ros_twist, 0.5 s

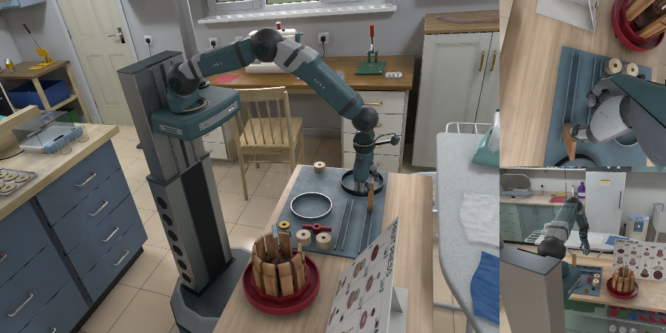R 676 161 958, 18 57 -80, -24 -76 -60, 17, tips 15 37 124, 23 69 92, 5 69 98. Base. Camera 1039 -834 1699, -57 63 -53, 79 59 -14

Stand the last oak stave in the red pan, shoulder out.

twist: {linear: {x: -0.028, y: 0.118, z: -0.032}, angular: {x: 0.00, y: 0.00, z: -1.29}}
gripper: {position: 0.018}
thumb: {thumb_x: 0.000, thumb_y: 0.000, thumb_z: 0.000}
index: {index_x: 0.000, index_y: 0.000, index_z: 0.000}
middle: {middle_x: 0.000, middle_y: 0.000, middle_z: 0.000}
cmd_vel: {linear: {x: 0.000, y: 0.000}, angular: {z: 0.000}}
